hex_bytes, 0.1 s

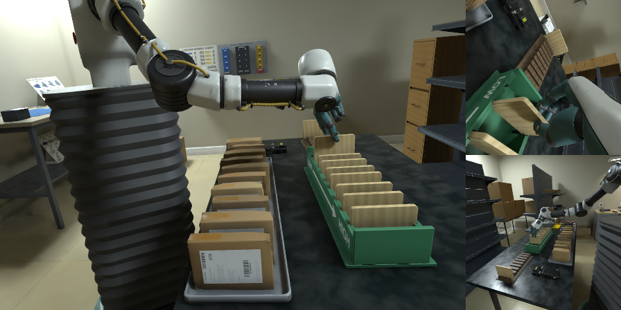R 254 219 766, 42 91 0, 6 -3 100, 3, tips 15 38 124, 24 56 125, 6 56 125, -10 43 56, -22 41 51. Base. Camera 1093, -3 31 95, 100 9 0

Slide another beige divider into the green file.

8367FA870800800800FFF800800800800800800800800800800800800800800800800800800
